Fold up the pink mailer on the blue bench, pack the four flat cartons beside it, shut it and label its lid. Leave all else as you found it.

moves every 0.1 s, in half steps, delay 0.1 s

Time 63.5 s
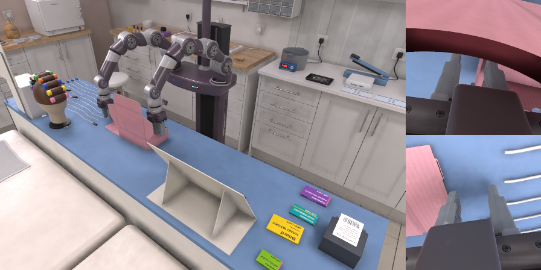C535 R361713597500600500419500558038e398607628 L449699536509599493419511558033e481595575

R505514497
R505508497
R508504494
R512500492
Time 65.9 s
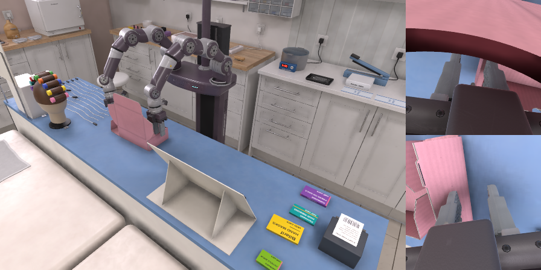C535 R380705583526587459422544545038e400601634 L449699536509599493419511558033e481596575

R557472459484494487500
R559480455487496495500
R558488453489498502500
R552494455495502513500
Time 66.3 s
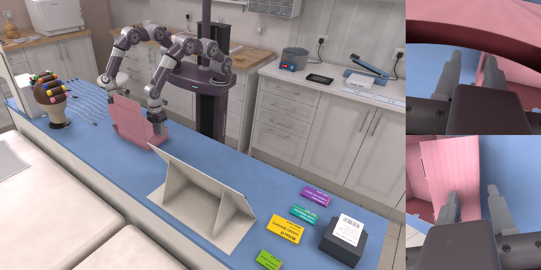C535 R390700576532581451424553537038e404600633 L449699536509599493419511558033e481596575

R542500459498506526500
R525506469501510533500
R508514480503512537500
R498520487502512538500
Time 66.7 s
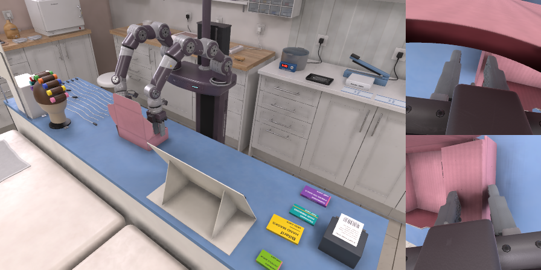C535 R398700567514584448417539540039e417596629 L449699536509599493419511558033e480596575

R495524489502514538500
R495526489502516538500
R492530491502518538500
R487532495502518538500
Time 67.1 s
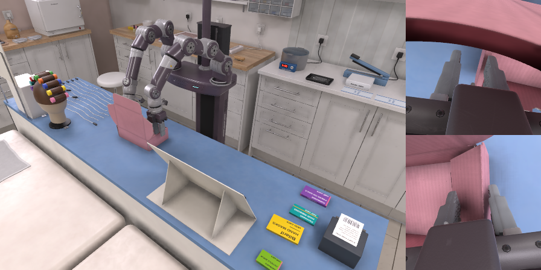C535 R398704564486585448415516549039e428603632 L449699536509599493419511558033e481596575

R484526499501518533500
R487514499500512522500
hold
hold
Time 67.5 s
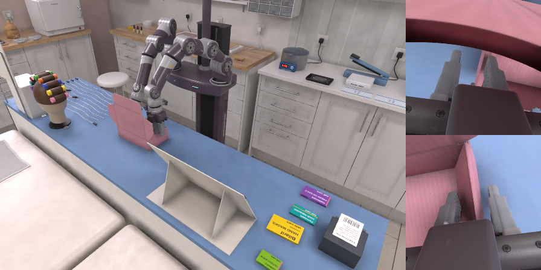C535 R396708564466581451418501558039e435612636 L449699536509599493419511558033e481596575

hold
R493502497499500503473
R491504497
R489508498e493506493
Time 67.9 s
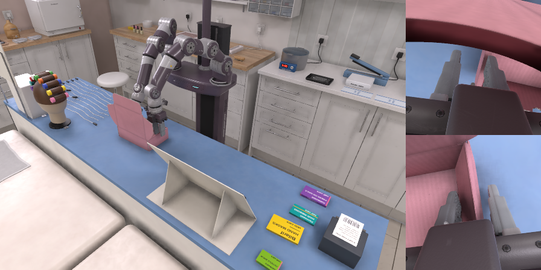C535 R395709564465580451418500558021e435613637 L449699536509599493419511558034e480596575

R490512500500500500500e493506493
R493514497e495510493
R494518499e495514493
R496522501
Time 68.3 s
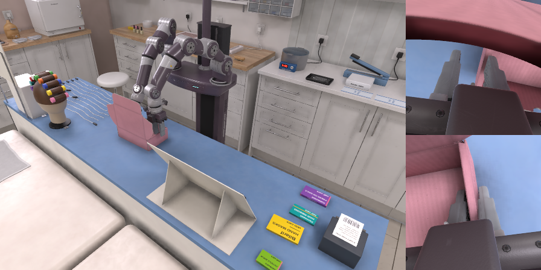C535 R394710564465580451418500558016e434613636 L449699536508599493419511558034e480596575

R496524501
R498524501
R498526501
hold
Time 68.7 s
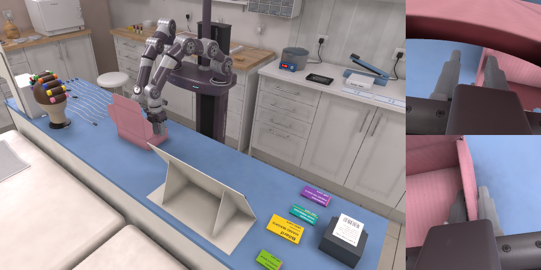C535 R394711564466581452419500558016e433614634 L449699536508599493419511558034e480596575

hold
hold
hold
R499518498497498502493
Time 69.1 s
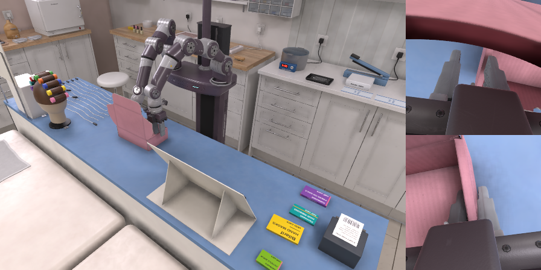C535 R394712565466581453419500558015e433614634 L449699536508599493419511558034e480596575

R499516498
R499514498e505522511
R499516498e504524509
R499520498e505528511
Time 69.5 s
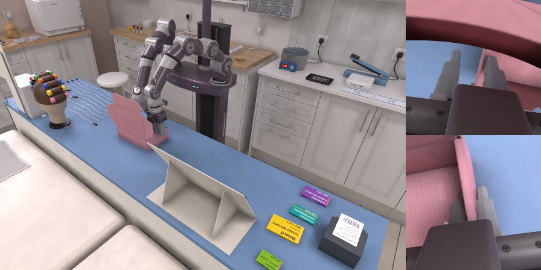C535 R394712565466581452419500558013e433613633 L449699536508599493419511558034e480595575

R499524498e505532511
Re504532509
hold
hold
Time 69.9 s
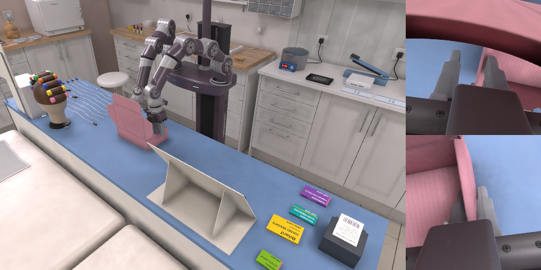C535 R394712565466581452419500558013e433613633 L449699536508599493419511558034e480596575

R499524498
hold
hold
R499526498497500502507
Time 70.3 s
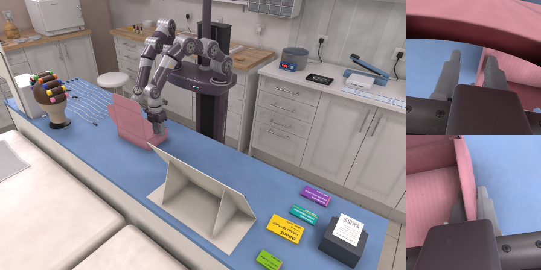C535 R394712565466581452419500558013e433613633 L449699536508599493419511558034e480596575

hold
R499528498
hold
hold
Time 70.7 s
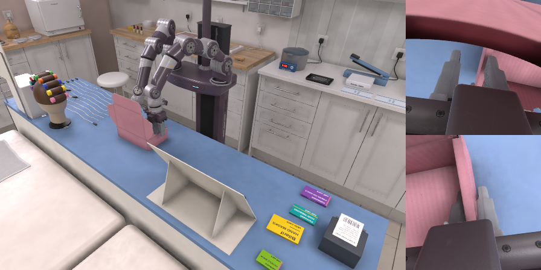C535 R394712565466581453419500559014e433613633 L449699536508599493419511558034e480596575

hold
hold
hold
R500500500496498505520e506508513 Le496512498
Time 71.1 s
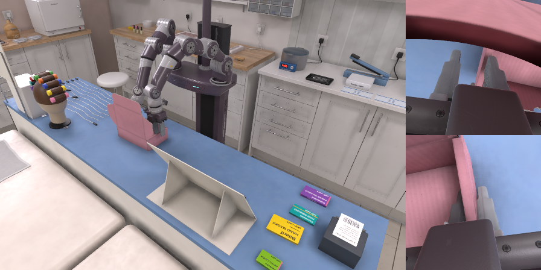C535 R394712565466581453419500559014e433613633 L449699536508599493419511558034e480596575

R505474504497498502500
R511432509494494495500
R517402518495490486500
R511418519505490479500
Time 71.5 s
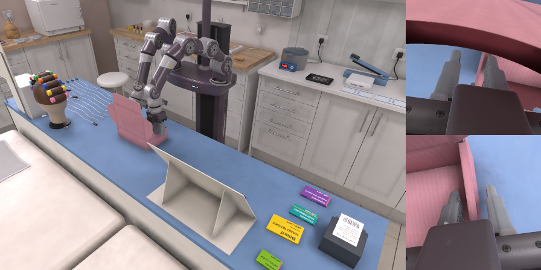C535 R397701568471582450417504556034e433602637 L449699536509599494419511558034e481596575

R503450515512492475500
R500470510518494473500
R500472510519494475500
R500482510524496481500
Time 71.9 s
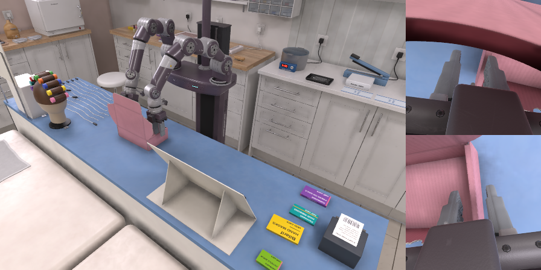C535 R397692571488590458416513552034e425584629 L449699536509599493419511558034e481595575

R498494508528500488500e481482465
R499504506532502493500
R492502506533504499500
R491506504536504502500
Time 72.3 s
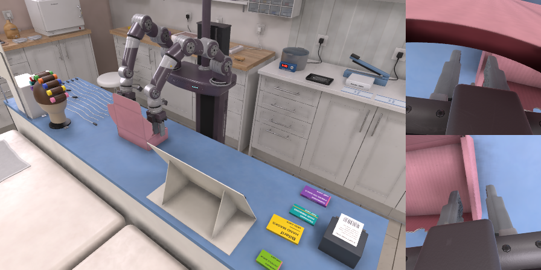C535 R396692572494597478417507555034e422582623 L449699536509599493419511558034e481596575

R489520505547506504500
R489530505549506508500
R492528503531504506500
R498522501
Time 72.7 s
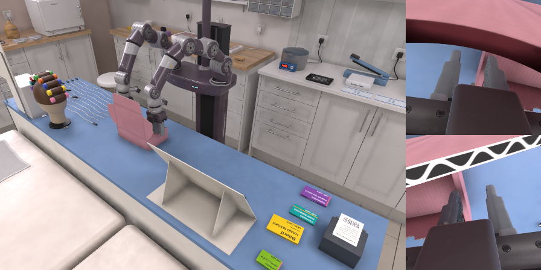C535 R394696573490599506419489557034e422590616 L449699536509599494419511558034e481596575

R503516501501500502500
R503514501
R503518501
R501522502
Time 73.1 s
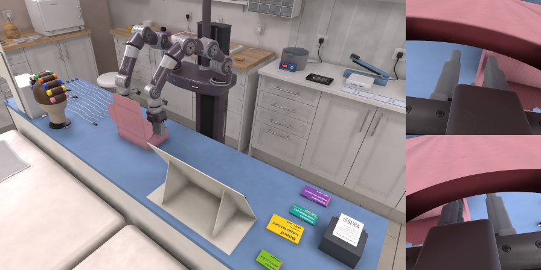C535 R394698573490599507419488557034e422593613 L449699536509599493419511558034e481596575

R501522502
hold
R501522502
hold
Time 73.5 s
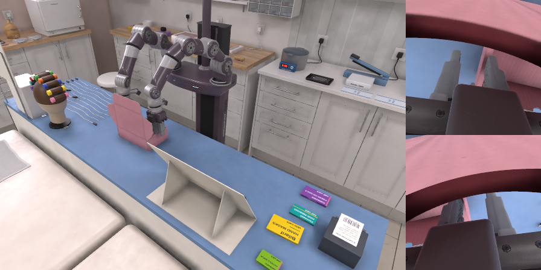C535 R394698573490599506419488557033e422593613 L449699536508599493419511558034e481596575

R501520502 L507518500
R501512502 L504510502
R501494509 L510492508
R506456530 L531454517
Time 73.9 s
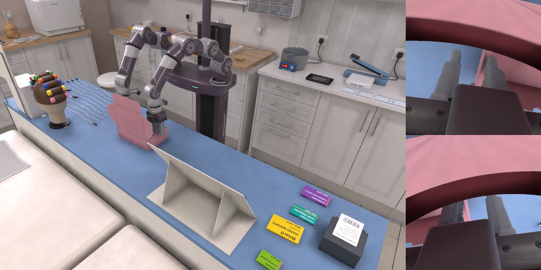C535 R394698573490599507419488557034e422593614 L449699536509599493419511558034e481596575

R513426559499500498500 L559422530501500502500
R522430596498500497500 L594428549501500504500
R524452624497500495500 L619454561503498505500
R524468631498500494500 L627470561505498504500
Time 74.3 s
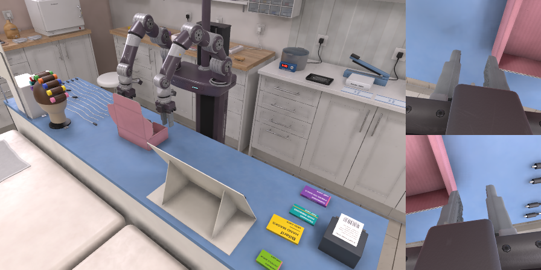C535 R397685590492600505419490557034e425576628 L466686545507600494419509557034e494578583

R523472630498500494500 L626472560505500504500
R523472630498500494500 L627472561504500502500
R525470633498500494500 L628472563504498502500
R525470633498500494500 L626472564505498504500
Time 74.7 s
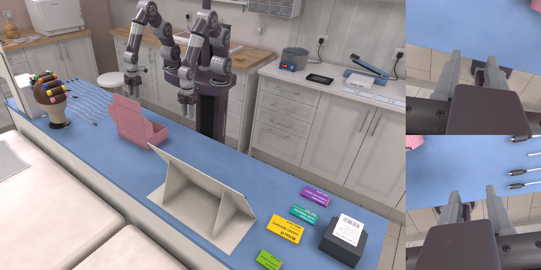C535 R402679617495600502418495557034e429564646 L492681557503600496418504557034e512566593

R526472630498500494500 L626472564
R524472631498498494500e544472593 L628472563506500501500e567464563
R523476615499498496500e554486586 L613476556506500501500e534480532
R516486569502500496500e539498551 L567486534
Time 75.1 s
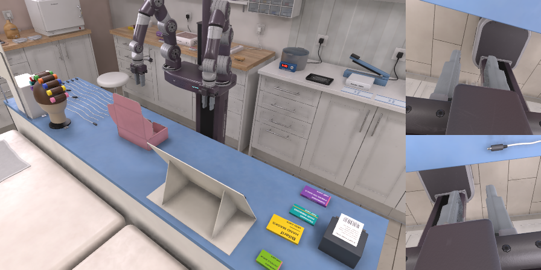C535 R407674643499600499417500556034e438558665 L517675569499600500418500557034e526559605

Re515500514 L525496512
hold
hold
hold
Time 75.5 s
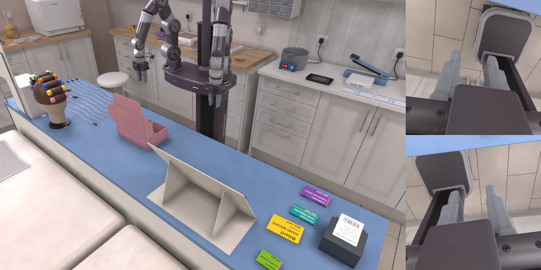C535 R407673645500600500418500557034e440559667 L520675571500600500418500557034e527558607

R502500503
R502500506 L505500504
hold
R499500503 L503500501
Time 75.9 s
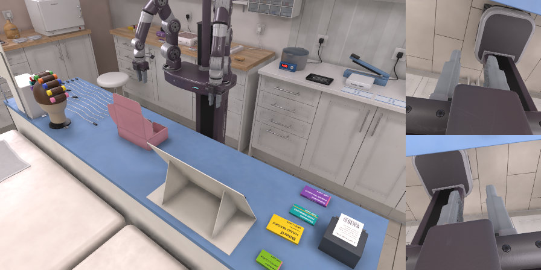C535 R407673646500600501418500557034e440559667 L520675571500600500418500557034e527558607

hold
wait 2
B500502500
B501507499
B501514499
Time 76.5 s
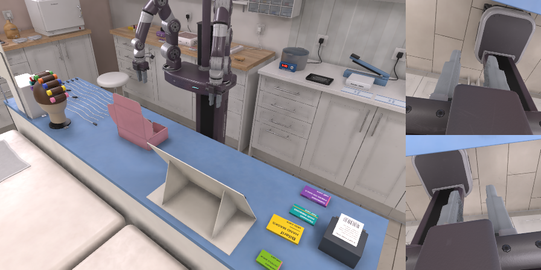C535 R408674646500600500418500557034e440559666 L521675571500600500418500557034e528558606

L503500498 B502522499
B502530498
B503537497
B504544497
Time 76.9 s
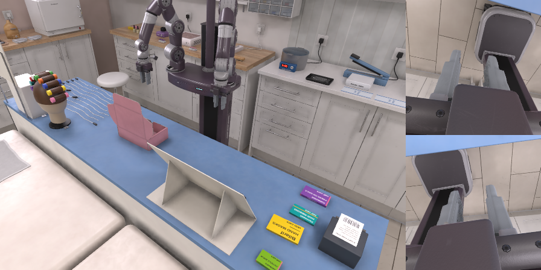C535 R417674639500600501418500557034e450559659 L529675563500600500418500558034e536558598

B505550497
B505555497
B505560496
B505564496
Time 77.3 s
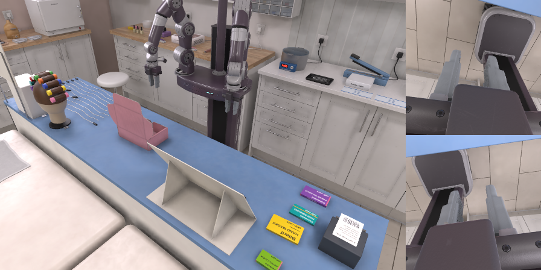C535 R431674627500600500418500558034e462559649 L543675550500600500419500558034e548558588

B506568495
B506571495
B506573495
B507574495
